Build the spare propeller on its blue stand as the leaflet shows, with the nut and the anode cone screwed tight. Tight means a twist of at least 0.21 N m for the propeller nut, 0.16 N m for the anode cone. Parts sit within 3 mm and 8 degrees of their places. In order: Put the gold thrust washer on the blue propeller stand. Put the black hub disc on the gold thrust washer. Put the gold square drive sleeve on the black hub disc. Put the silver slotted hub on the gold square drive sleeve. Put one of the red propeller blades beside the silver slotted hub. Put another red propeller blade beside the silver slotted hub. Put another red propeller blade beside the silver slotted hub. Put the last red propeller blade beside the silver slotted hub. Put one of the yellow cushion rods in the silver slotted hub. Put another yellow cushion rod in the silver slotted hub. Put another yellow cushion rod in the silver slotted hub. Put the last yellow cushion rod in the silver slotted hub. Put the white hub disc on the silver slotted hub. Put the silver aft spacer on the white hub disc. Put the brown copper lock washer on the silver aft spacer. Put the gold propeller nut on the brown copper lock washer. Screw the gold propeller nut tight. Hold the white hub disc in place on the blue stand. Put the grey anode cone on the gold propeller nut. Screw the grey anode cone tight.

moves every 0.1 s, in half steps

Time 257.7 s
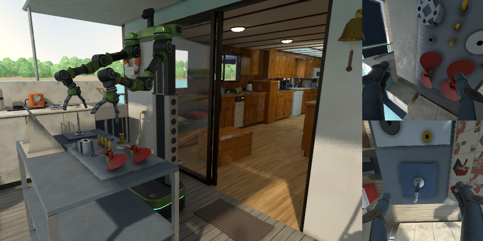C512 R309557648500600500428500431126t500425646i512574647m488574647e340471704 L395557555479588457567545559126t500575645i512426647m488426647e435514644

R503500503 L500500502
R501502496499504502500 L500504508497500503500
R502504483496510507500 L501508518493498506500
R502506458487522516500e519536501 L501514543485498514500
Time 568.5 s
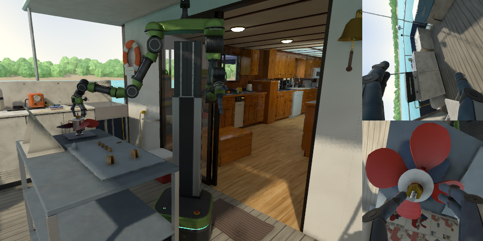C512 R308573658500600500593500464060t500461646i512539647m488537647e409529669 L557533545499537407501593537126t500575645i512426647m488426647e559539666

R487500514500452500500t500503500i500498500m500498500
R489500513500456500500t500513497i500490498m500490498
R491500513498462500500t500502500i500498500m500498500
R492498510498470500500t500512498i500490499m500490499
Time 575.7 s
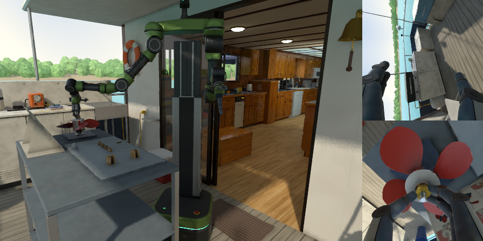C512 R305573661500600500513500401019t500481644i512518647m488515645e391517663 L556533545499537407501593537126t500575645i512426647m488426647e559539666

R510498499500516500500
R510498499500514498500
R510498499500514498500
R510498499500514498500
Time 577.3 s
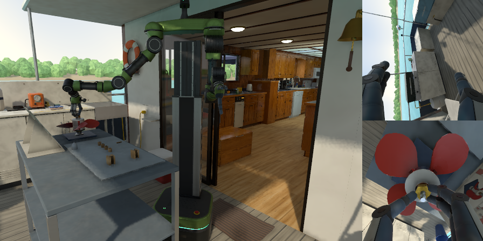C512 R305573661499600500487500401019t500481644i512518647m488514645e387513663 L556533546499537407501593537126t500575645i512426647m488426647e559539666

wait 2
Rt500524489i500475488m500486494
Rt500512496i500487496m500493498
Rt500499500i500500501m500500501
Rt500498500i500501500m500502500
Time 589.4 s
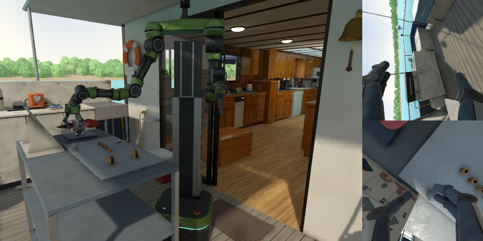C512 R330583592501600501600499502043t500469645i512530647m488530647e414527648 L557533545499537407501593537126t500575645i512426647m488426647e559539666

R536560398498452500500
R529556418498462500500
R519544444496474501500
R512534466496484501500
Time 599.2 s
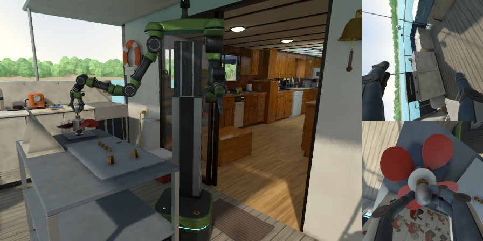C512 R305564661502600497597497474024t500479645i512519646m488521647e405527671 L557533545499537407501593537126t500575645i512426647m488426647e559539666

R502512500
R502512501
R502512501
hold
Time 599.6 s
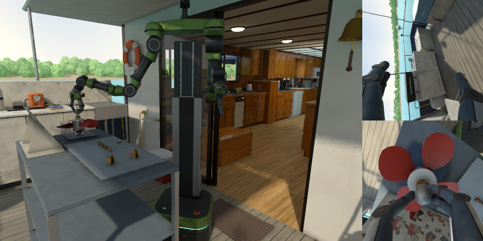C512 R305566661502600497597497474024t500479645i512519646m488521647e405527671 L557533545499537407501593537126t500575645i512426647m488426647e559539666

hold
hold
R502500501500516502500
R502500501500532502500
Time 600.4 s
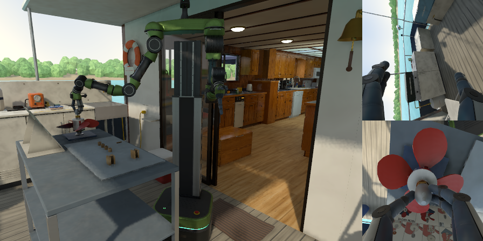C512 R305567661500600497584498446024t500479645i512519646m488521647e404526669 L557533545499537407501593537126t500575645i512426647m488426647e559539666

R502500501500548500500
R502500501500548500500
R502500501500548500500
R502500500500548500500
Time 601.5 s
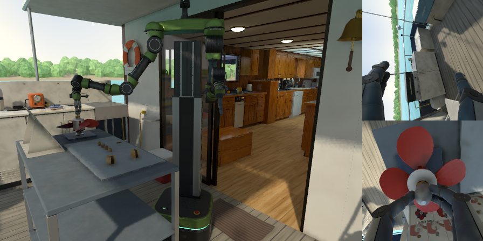C512 R305567661499600497557498418026t500478645i512520646m488521647e399524666 L557533546499537407501593537126t500575645i512426647m488426647e559539666

Rt500498500i500502500m500502500
Rt500497500i500503500m500503500
Rt500497500i500504500m500504500
Rt500492500i500509500m500508500
R502502501t500484500i500516500m500515500
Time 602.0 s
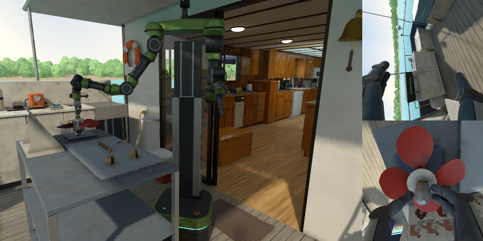C512 R305567661499600497557498418038t500472645i512526646m488527647e399524666 L557533545499537407501593537126t500575645i512426647m488426647e559539666

Rt500478500i500523500m500522499
Rt500474500i500527500m500526499
Rt500473500i500528500m500528499
Rt500473500i500528500m500524500
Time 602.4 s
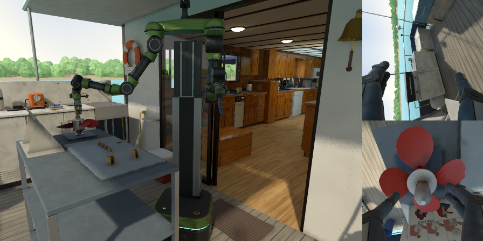C512 R305567661499600497557498418098t500441646i512557647m488557647e400524666 L557533545499537407501593537126t500575645i512426647m488426647e559539666

Rt500480500i500521500m500518501
Rt500488499i500513499m500511500
Rm500507500
Ri500501500
Rt500499500
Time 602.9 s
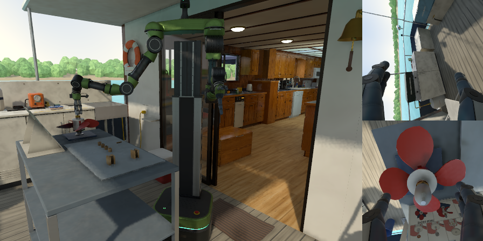C512 R305567661499600497557498418126t500425645i512574646m488574647e400524666 L557533545499537407501593537126t500575645i512426647m488426647e559539666

R506502492502500500500
R518502475506500499500
R532504455508500498500
R544504437
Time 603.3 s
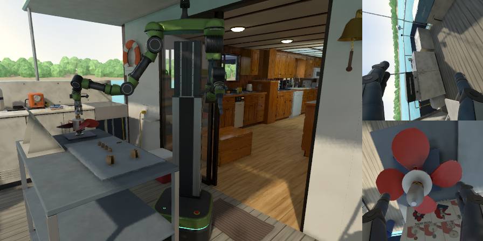C512 R308567657500600499557500418126t500425645i512574647m488574647e401524665 L557533546499537407501593537126t500575645i512426647m488426647e559539666

R548506438
R549504459
R545504480
R544502493
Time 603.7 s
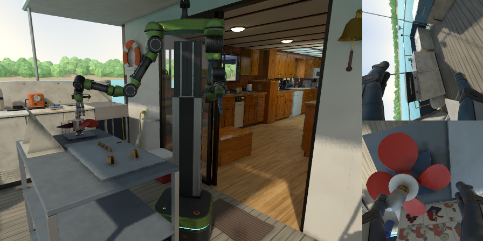C512 R315567651500600500557500418126t500419643i512574647m488574647e406527663 L556533546499537407501593537126t500575645i512426647m488426647e559539666

R542502487t500506503
R538502478t500508504
R525500469t500509504
R509500463t500510504
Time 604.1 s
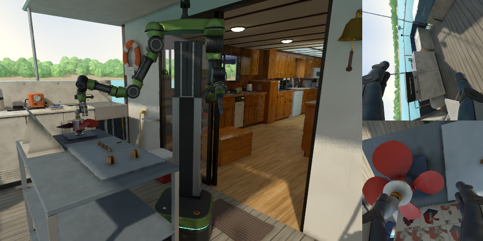C512 R321567648500600500556500417126t500422644i512574647m488574647e410529663 L557533546499537407501593537126t500575645i512426647m488426647e559539666

R495498462t500510504
R480498464
R472498470
R468502479t500499500
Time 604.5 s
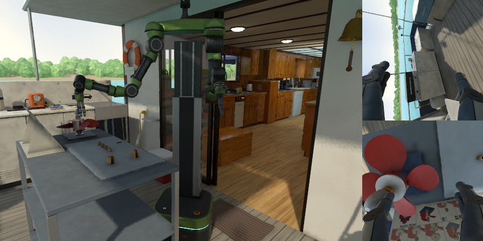C512 R319567642500600501557500418125t500432648i512574647m488574647e408527660 L557533545499537407501593537126t500575645i512426647m488426647e559539666

R466504488t500496499
R467504498t500494498
R467504508t500493497
R469502522t500492497
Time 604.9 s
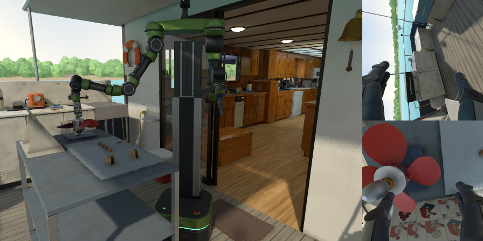C512 R314567641500600500557500418126t500431648i512574647m488574647e403524658 L557533545499537407501593537126t500575645i512426647m488426647e559539666

R477504533t500490496
R491502539t500490496
R506502542t500490496
R519500541t500492496
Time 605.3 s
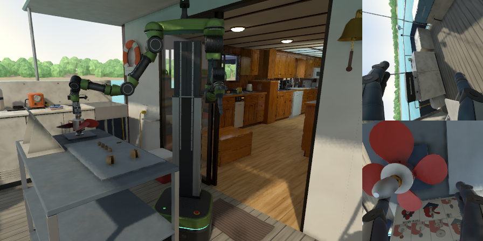C512 R311568644500600500559500419126t500424646i512574647m488574647e402524660 L556533545499537407501593537126t500575645i512426647m488426647e559539666

R530500538
R538500528t500500499
R541504516t500504501
R541504506t500506503
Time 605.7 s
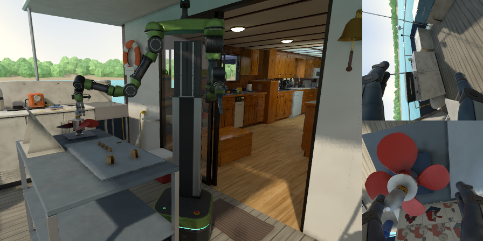C512 R316567650500600500558500418126t500417641i512574647m488574647e406527662 L557533546499537407501593537126t500575645i512426647m488426647e559539666

R538504495t500508504
R534502481t500509505
R524500471t500510505
R511500462t500511505
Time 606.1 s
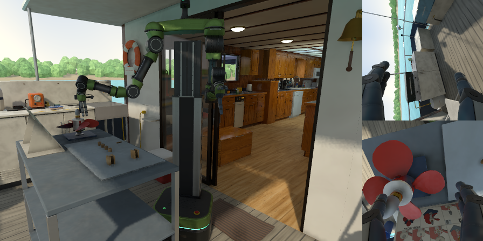C512 R321567648500600501556500417126t500420643i512574647m488574647e410529663 L557533546499537407501593537126t500575645i512426647m488426647e559539666

R496498460t500511505
R484500461t500510504
R473500466
R464504474
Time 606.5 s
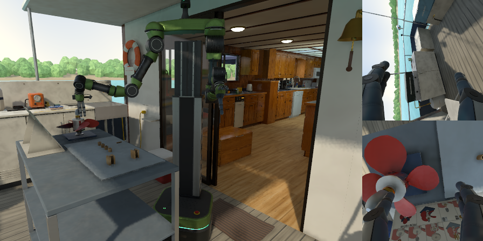C512 R319567642500600501556501417125t500432648i512574647m488574647e408527660 L557533545499537407501593537126t500575645i512426647m488426647e559539666

R464504487t500497499
R467504498t500495498
R469502510t500493498
R470502522t500491497
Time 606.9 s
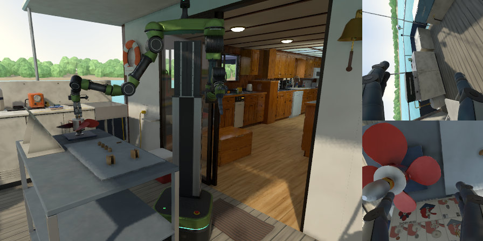C512 R314568641500600500557500418126t500431648i512574647m488574647e403524658 L557533545499537407501593537126t500575645i512426647m488426647e559539666

R479504532t500490496
R491502539t500490496
R506502542t500490496
R519500541t500492496
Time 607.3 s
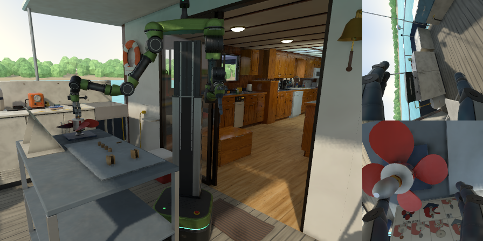C512 R311568645500600500559500419126t500421644i512574647m488574647e402524660 L556533545499537407501593537126t500575645i512426647m488426647e559539666

R530500538
R538502528t500501499
R541504516t500504501
R540504504t500507503
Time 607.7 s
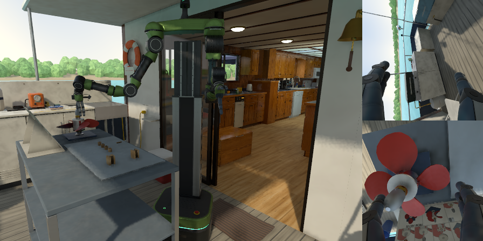C512 R316568650500600500558500418126t500417641i512574647m488574647e406527663 L557533546499537407501593537126t500575645i512426647m488426647e559539666

R539502492t500508504
R534502481t500509505
R526500471t500510505
R512500464500500500500t500511505
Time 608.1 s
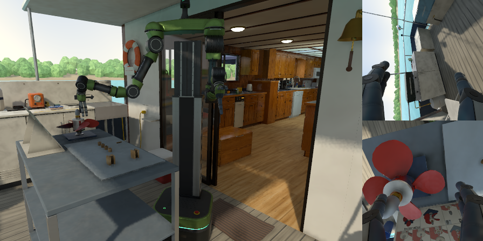C512 R321568648500600501556500417126t500420643i512574647m488574647e410529663 L557533546499537407501593537126t500575645i512426647m488426647e559539666

R496498460t500512505
R484500461t500510505
R473500466t500507503
R464504474t500502501
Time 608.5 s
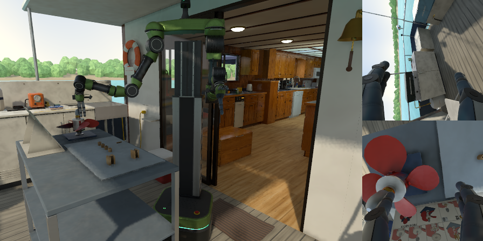C512 R319567642500600501556501417125t500432648i512574647m488574647e408527660 L557533545499537407501593537126t500575645i512426647m488426647e559539666

R464506487t500498499
R467504498t500494498
R469502510t500493497
R472502521t500491496
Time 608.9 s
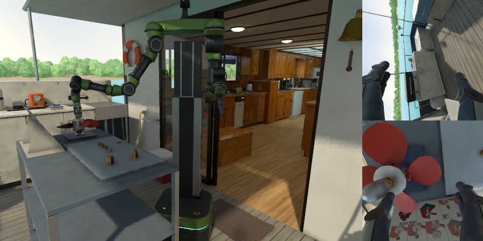C512 R314568641500600500557500418125t500432648i512574647m488574647e403524658 L557533545499537407501593537126t500575645i512426647m488426647e559539666

R478502526t500490496
Rt500489496
Rt500490496
Rt500492496
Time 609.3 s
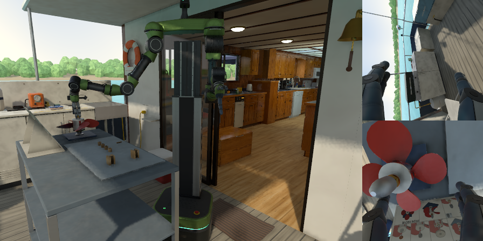C512 R311568643500600500558500418126t500424645i512574647m488574647e401523659 L556533545499537407501593537126t500575645i512426647m488426647e559539666

hold
hold
R508502516t500501500
R511502528t500502501
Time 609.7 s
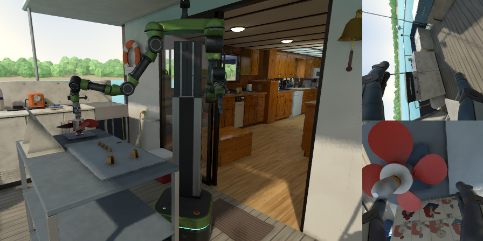C512 R311568644500600500558500418126t500419643i512574647m488574647e402524659 L557533545499537407501593537126t500575645i512426647m488426647e559539666

R519502534500504500500t500503502
R525502535t500504502
R534502528t500506503
R540504521t500508504
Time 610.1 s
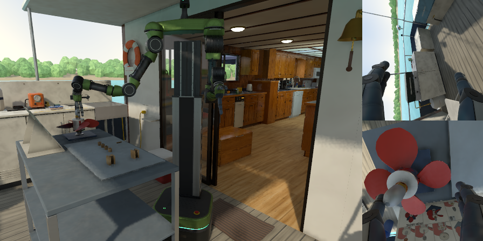C512 R313568650500600500557501418126t500418642i512574647m488574647e404526662 L556533546499537407501593537126t500575645i512426647m488426647e559539666

R544504510t500510505
R543504499t500511505
R537502484t500511505
R530502474t500510504
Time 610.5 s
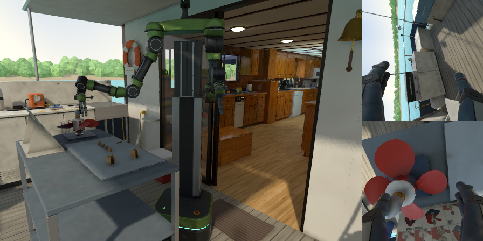C512 R320568650500600500556501417126t500425646i512574647m488574647e410529663 L557533546499537407501593537126t500575645i512426647m488426647e559539666

R516500465t500508503
R503498462
R491498465t500502500
R482498471t500499500
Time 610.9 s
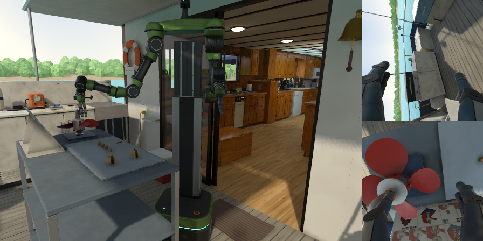C512 R321568644500600501556500417125t500432648i512574647m488574647e410529661 L557533545499537407501593537126t500575645i512426647m488426647e559539666

R474498478t500497499
R469500483t500495498
R465502492t500493497
R465504501t500492497
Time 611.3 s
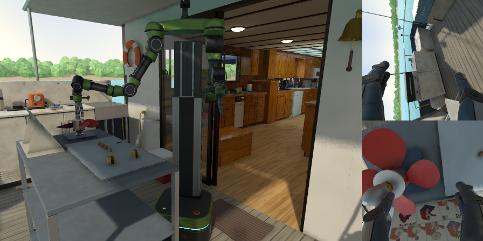C512 R316568641500600500556500417124t500433648i512574647m488574647e405526659 L557533545499537407501593537126t500575645i512426647m488426647e559539666

R467504517t500490496
R472504528t500489496
R485504539t500488495
R499504546t500487495
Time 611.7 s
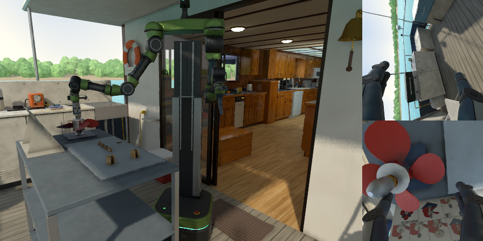C512 R311568643500600500558500418126t500428647i512574647m488574647e402524659 L557533545499537407501593537126t500575645i512426647m488426647e559539666

R514502546t500488495
R525500543t500490495
R537498534t500496498
R540500521500504500500t500502501
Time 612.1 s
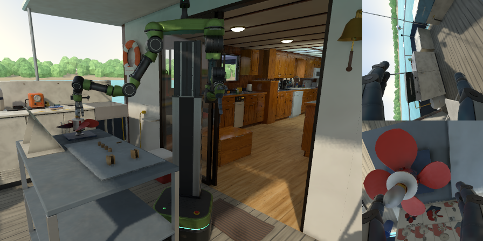C512 R314568650500600500557500418126t500415641i512574647m488574647e405526662 L556533546499537407501593537126t500575645i512426647m488426647e559539666

R539502509t500505502
R537504501t500507503
R541504492t500507503
R545502482t500507504
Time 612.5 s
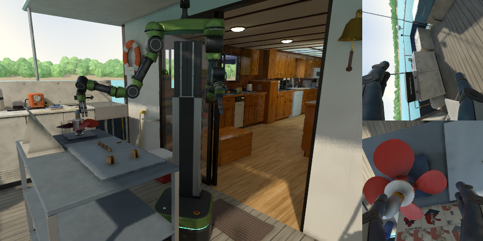C512 R321568650500600500557500418126t500421643i512574647m488574647e410529663 L557533545499537407501593537126t500575645i512426647m488426647e559539666

R535498468t500507504
R518496456t500504502
R495496450t500501500
R478498452
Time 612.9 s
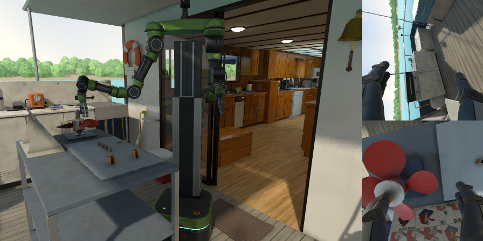C512 R323568643500600500557500418126t500426646i512574647m488574647e412530661 L557533545499537407501593537126t500575645i512426647m488426647e559539666

R462500462
R452502475
R449502494
R449504511
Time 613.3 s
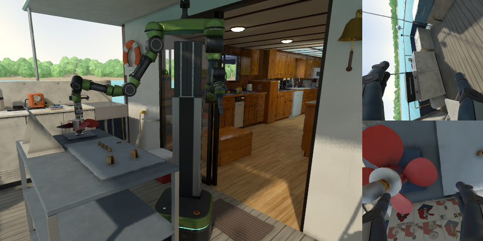C512 R317568638500600500557500418126t500425645i512574647m488574647e405525657 L557533545499537407501593537126t500575645i512426647m488426647e559539666

R462504530
R478504543
R493502547
R506502546
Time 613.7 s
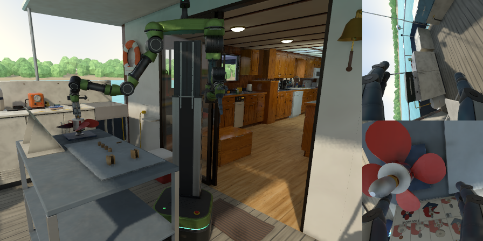C512 R311568643500600500558500418126t500428646i512574647m488574647e402523659 L557533545499537407501593537126t500575645i512426647m488426647e559539666

R517504543t500497499
R529504540t500496499
R539502533
R545500522
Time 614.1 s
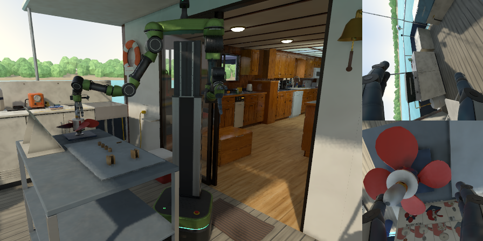C512 R313568650500600500558500419126t500418643i512574647m488574647e404526662 L556533546499537407501593537126t500575645i512426647m488426647e559539666

R546502509t500506503
R545504499t500508504
R547502488t500509504
R546502478t500509503
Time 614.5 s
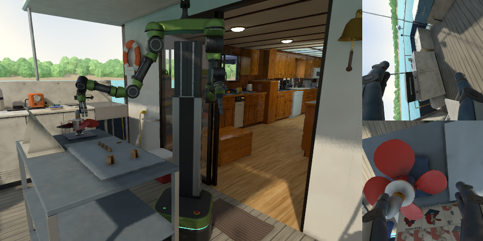C512 R320568650500600500557500418126t500422645i512574647m488574647e410529663 L557533546499537407501593537126t500575645i512426647m488426647e559539666

R536500464
R519498454t500502500
R498498451t500497499
R478498452
